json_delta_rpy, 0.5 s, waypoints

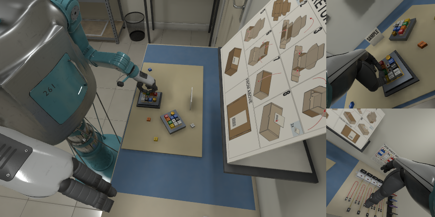R 472 -287 529, 0 0 -100, 100 0 0, 96, tips 15 -12 123, 21 106 124, 4 106 125. L 332 255 43, 0 0 -100, -95 -31 0, 0, tips 18 -37 106, 19 -57 108, 6 -43 74. Base. Camera 628 -307 818, -20 52 -83, 95 32 -3

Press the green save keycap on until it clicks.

{"right": {"position": {"x": 0.8, "y": 0.5, "z": -0.1}, "rotation": {"roll": 0.0, "pitch": -0.1, "yaw": -0.1}}, "left": {"position": {"x": 0.0, "y": 0.0, "z": -4.0}, "thumb": {"thumb_x": 0.0, "thumb_y": 0.1, "thumb_z": 0.0}, "index": {"index_x": 0.2, "index_y": 0.0, "index_z": 0.5}, "middle": {"middle_x": 0.0, "middle_y": -1.0, "middle_z": 0.2}}, "base": {"forward": -0.3, "left": -0.2, "turn_left": 0.0}}
